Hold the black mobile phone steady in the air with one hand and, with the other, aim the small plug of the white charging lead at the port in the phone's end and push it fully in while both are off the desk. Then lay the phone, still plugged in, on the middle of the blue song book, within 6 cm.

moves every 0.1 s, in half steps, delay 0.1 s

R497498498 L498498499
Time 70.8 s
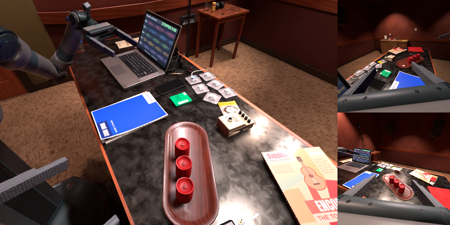C544 R467574283560530574576509435128e387625210 L455583429580526446447489416128e344628462

L501500498
L505504499501496503486
L524518503502488508500
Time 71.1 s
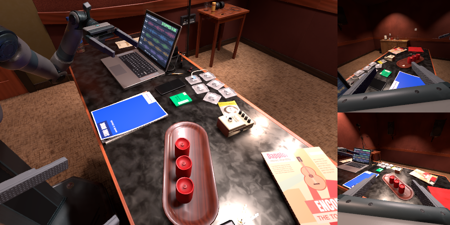C544 R466573283560530574576509435128e387625210 L455583429580526446447489416128e344628462

L552536506503478518481
L580556511503468525500
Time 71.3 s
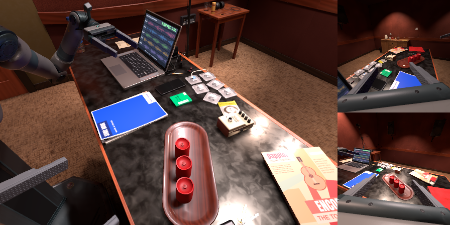C544 R466573283560530574576509435128e387625210 L457584429581528448449489415114e344627462

L595568513504458533497
L592572514506454536500
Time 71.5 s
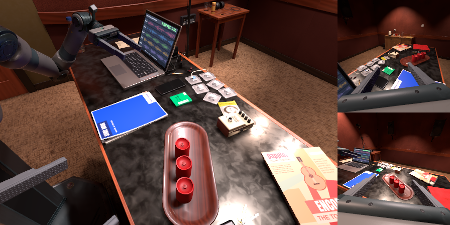C544 R466573283560530574576509435128e387625210 L463589430583534455457486411101e347625465

L578566514507450539500
L561558516507448539500
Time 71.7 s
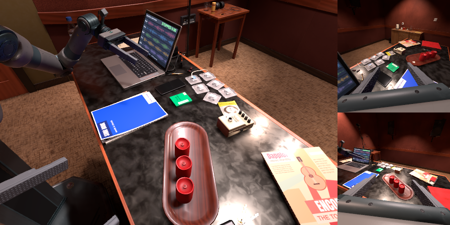C544 R467574283560530574576509435128e387625210 L472596431583544467471483406098e354622469

L549552516506446541500
L540548515506446541500
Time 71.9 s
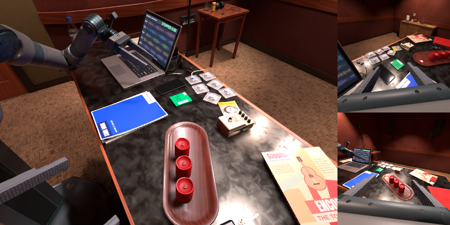C544 R467574283560530574576509435128e387625210 L478601432582554480487482402098e363617473

L538548514506448541500
L532544512505452538500
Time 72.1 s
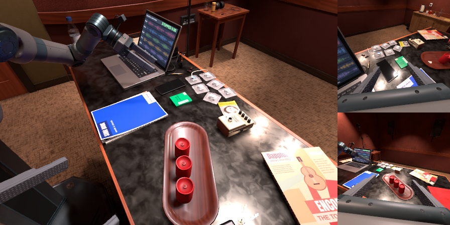C544 R466573283560530574576509435128e387625210 L482606433576564493505483402098e373611477

L528538512505456534500
L523532509505462531500e604394518
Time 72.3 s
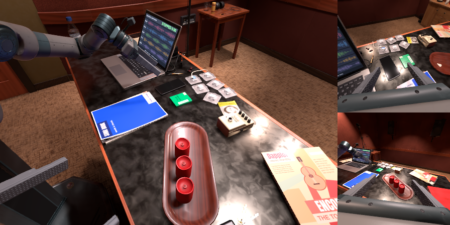C544 R467574283560530574576509435128e387625210 L487611435566575508525488404098e389597482

L518528509504466528500e593400509
L514526511503468525500e580438495
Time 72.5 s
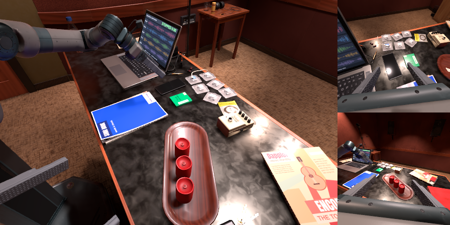C544 R467574283560530574576509435128e387625210 L488614435560579515535491407098e394593482

L512524507503472523500e574490475
L508518502501480517500e558514470
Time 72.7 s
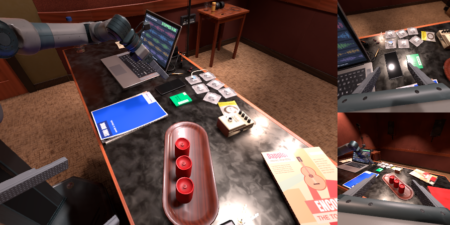C544 R467573283560530574576509435128e387625210 L490616436552583521545495411098e401585482

L507512497501488510500e540512477
L501504498501494505500e521502489
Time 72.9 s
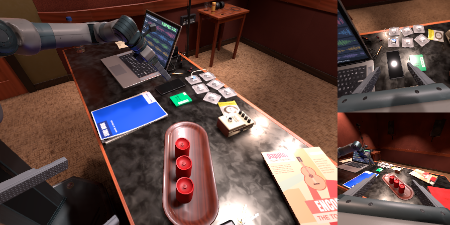C544 R466574283560530574576509435128e387625210 L491618437545586525551499414098e407586480

hold
R496498500
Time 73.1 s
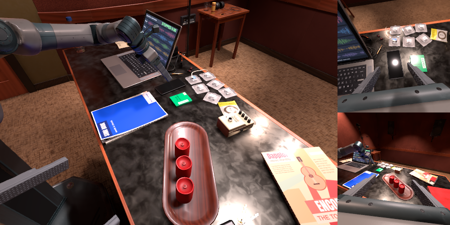C544 R467574283560530574576509435128e387625210 L492619437542586527553500416098e409586479

hold
hold
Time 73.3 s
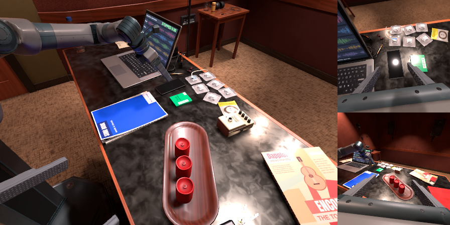C544 R466573283560530574576509435128e387625210 L492619437542587527554500416098e409586479

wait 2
L496496500
L494494499
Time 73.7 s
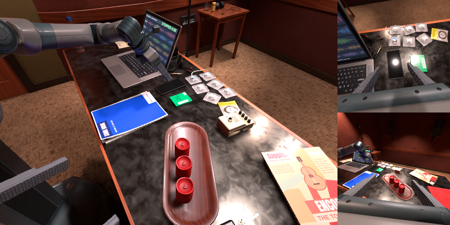C544 R466574283560530574576509435128e387625210 L492619437542587527554500416098e409586479

hold
L497496498
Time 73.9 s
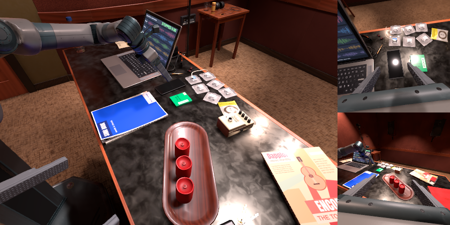C544 R466574283560530574576509435128e387625210 L491619437542587527554500416098e409586479

hold
hold
L502508501
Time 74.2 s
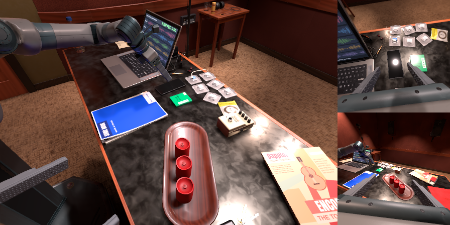C544 R466574283560530574576509435128e387625210 L491619437542587527554500416098e409586479

L509520505e497492505
L519544511e496488507
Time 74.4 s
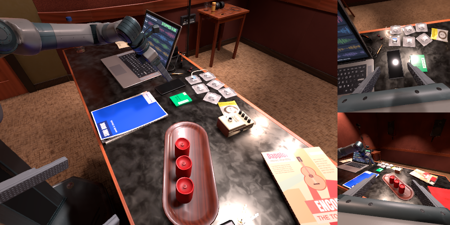C544 R466574283560530574576509435128e387625210 L492619437542587527554500416098e409586479

L527562517
L534576518498502499500
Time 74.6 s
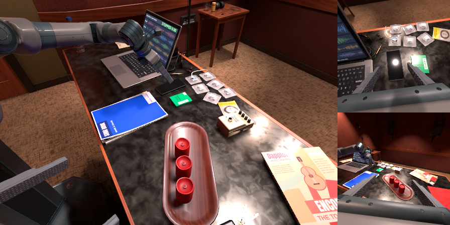C544 R466574283560530574576509435128e387625210 L494624438542587527554500416098e408585479

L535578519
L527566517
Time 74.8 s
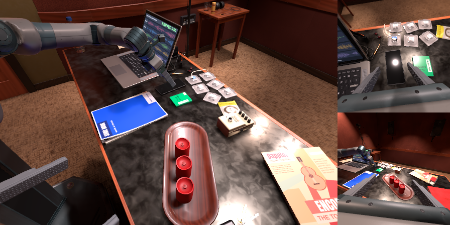C544 R466574283560530574576509435128e387625210 L497631440542587527553500415098e408586479

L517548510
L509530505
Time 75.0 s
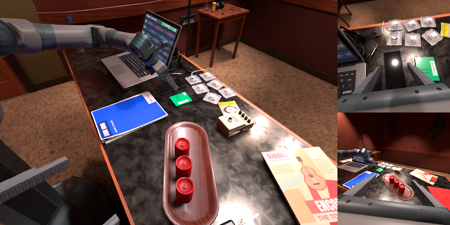C544 R467574283560530574576509435128e387625210 L500637441542587526553500415098e407588479

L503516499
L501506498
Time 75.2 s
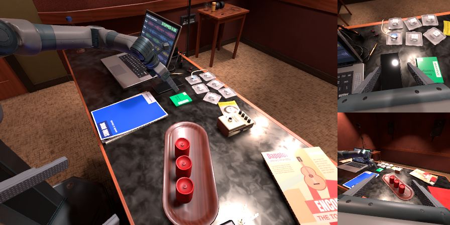C544 R466573283560530574576509435128e387625210 L500639442542587526553500415098e407589479

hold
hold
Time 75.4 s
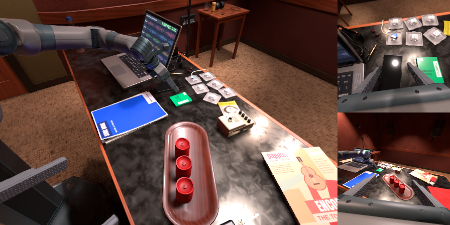C544 R466573283560530574576509435128e387625210 L500639442542587527553500415098e407590478

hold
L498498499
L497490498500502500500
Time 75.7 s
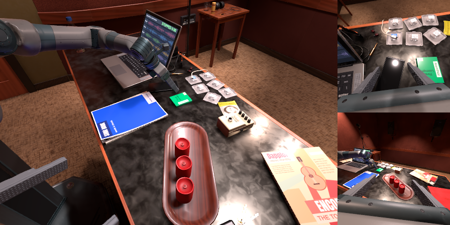C544 R466573283560530574576509435128e387625210 L500639442542587527553500415098e407590478

L489474498500506500500
L479454496500514500500
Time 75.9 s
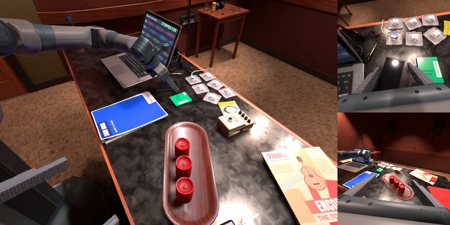C544 R467574283560530574576509435128e387625210 L500639442542587526553500415098e407590478

L463448499498526499500
R495498497 L451456496500536500500
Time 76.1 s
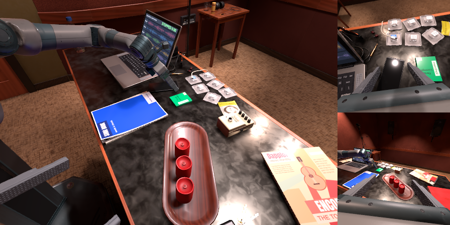C544 R467574283560530574576509435128e387625210 L499635442544587524549500413098e404583482

L451468496500538500500
L457476493500534500500
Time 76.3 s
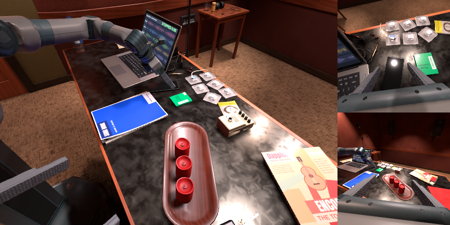C544 R467574283560530574576509435128e387625210 L496632442546587521542500409098e402577485

L464482490500530500500e483306516
R499498497 L467484492500526500500e495324497
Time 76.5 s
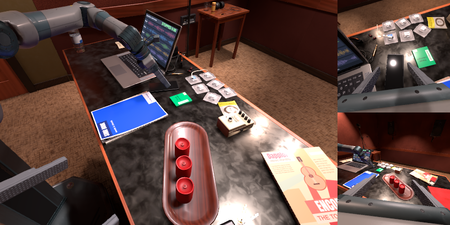C544 R466573283560530574576508435128e387625210 L492630442548586516531500405098e398562488

L471488494499522502500e494372491
L478490498497516501500e491418492
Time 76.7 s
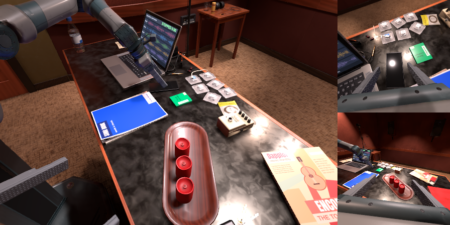C544 R467574283560530574576509435128e387625210 L489629441549586512523501403098e398545489

L484494500
hold
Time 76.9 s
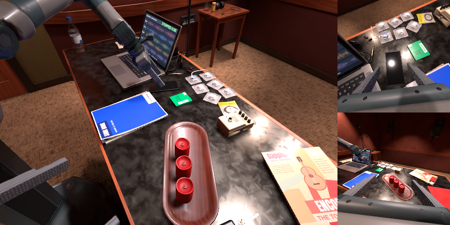C544 R467573282560530574576509435128e387625210 L487628440549586509518500402098e397536488

hold
hold
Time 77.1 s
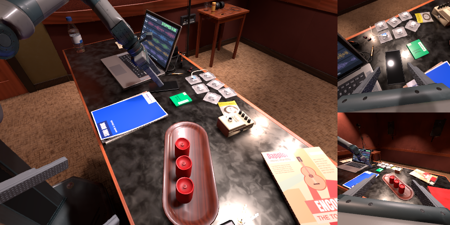C544 R467573283560530574576509435128e387625210 L487628441550586508516499401098e396533487

L503506499
L507516500
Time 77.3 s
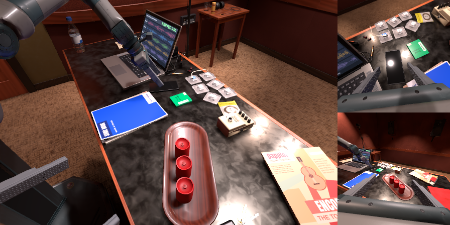C544 R467573283560530574576509435128e387625210 L487628441550587508516499401098e396534487

L515536502502500501500
L523550505
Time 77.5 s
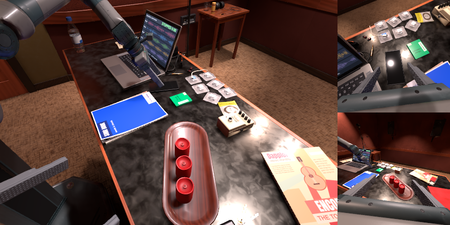C544 R467573283560530574576509435128e387625210 L487629441549587508517499401098e396536488

L523552505
L517542503
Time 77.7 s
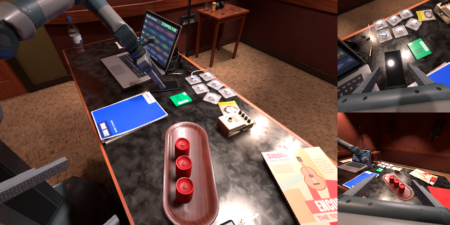C544 R467573283560530574576509435128e387625210 L489633441549587508516500401098e397543488

L506526501501502498500
L501514498
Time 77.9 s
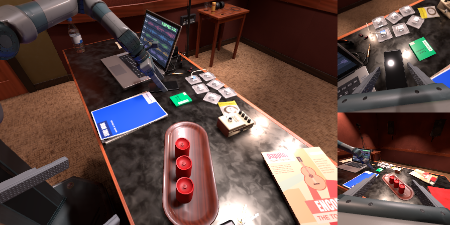C544 R467574283560530574576509435128e387625210 L492638441549587508516500401098e398552489

L498504499
hold
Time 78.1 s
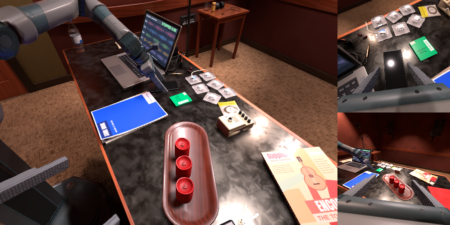C544 R467573283560530574576509435128e387625210 L492639441549587508516500401097e398553489

hold
L497504501500500500460
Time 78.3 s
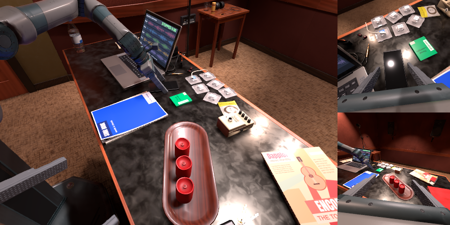C544 R466573283560530574576509435128e387625210 L492639441550586508516500401097e397554489

L497504501500500500460
L497504501500500500460
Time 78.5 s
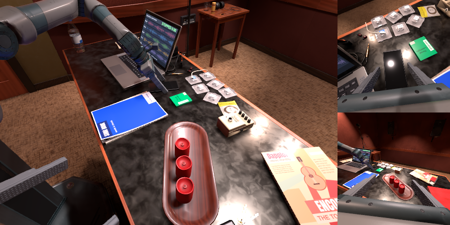C544 R466573283560530574576509435128e387625210 L492639441550587508516500401097e397554489

L497504501502500501460
L497504501502500501490
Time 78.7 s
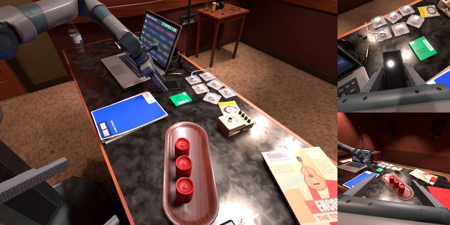C544 R466573283560530574576509435128e387625210 L492639441550586508516500401073e398553489

L497504501500500500490
L497504501500498500490
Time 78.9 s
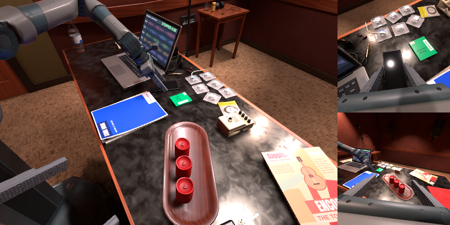C544 R466573283560530574576509435128e387625210 L492639441550586508515500401073e398554489

hold
hold
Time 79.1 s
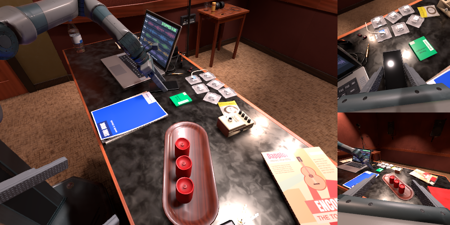C544 R466573283560530574576509435128e387625210 L492639441550586508515500401073e398553489

hold
hold
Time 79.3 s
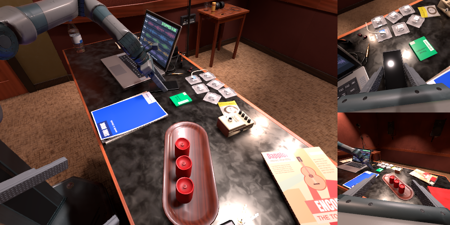C544 R466573283560530574576509435128e387625210 L492639441550586508516500401073e398553489

hold
L498500499
L499492495
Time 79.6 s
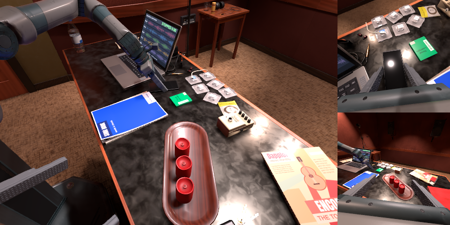C544 R466573283560530574576509435128e387625210 L492639441550586508516500401073e398554489

L495472485502498501500
L492450471500496500500
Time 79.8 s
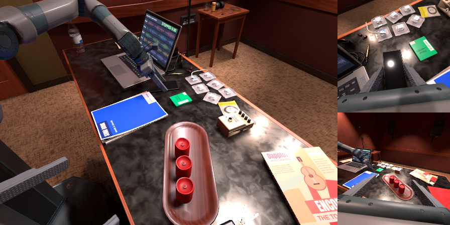C544 R467574283560530574576509435128e387625210 L492639441549587508516500401073e398554489

L483434447500492500500
L475436422500486500500
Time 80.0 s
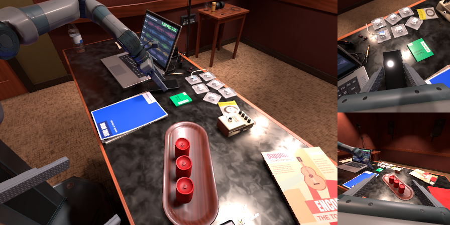C544 R467574283560530574576509435128e387625210 L491634439549587509518500402073e398555489

L470452400500482500500
L471464386501480498500
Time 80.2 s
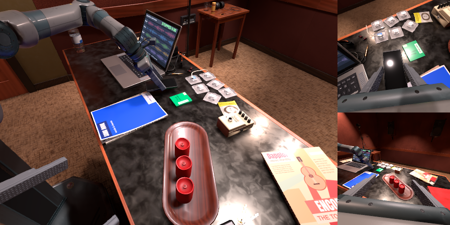C544 R466573283560530574576509435128e387625210 L489629432548587511522500402073e398564488

L471472377501480498500
L468474371501478498500
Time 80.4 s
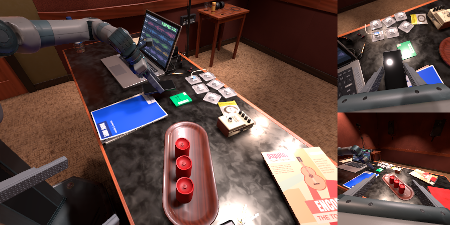C544 R467573283560530574576509435128e387625210 L486627422548587514528500404073e404582483

L468474375500478500500e623574390
L470482391500482500500e614500420
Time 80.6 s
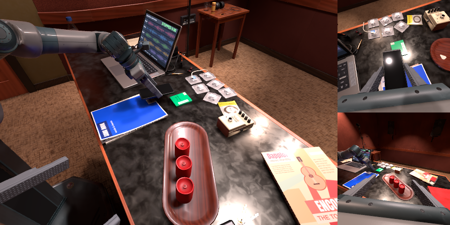C544 R467574283560530574576509435128e387625210 L484625411547587517534500406073e414594473

L476488408500484500500e602444452
L476496420498486499500e592420460
